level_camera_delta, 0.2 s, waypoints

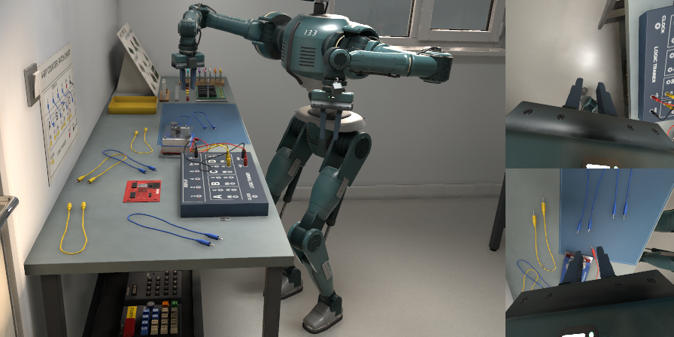R -222 438 1941, -2 100 6, 87 -1 50, 26. L 230 444 1427, -3 99 -16, -96 1 28, 26. Base. Camera 628, 1 36 93, 100 -4 0

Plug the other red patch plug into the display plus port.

R519540456496531499500 L500501500500500500500 B500500500
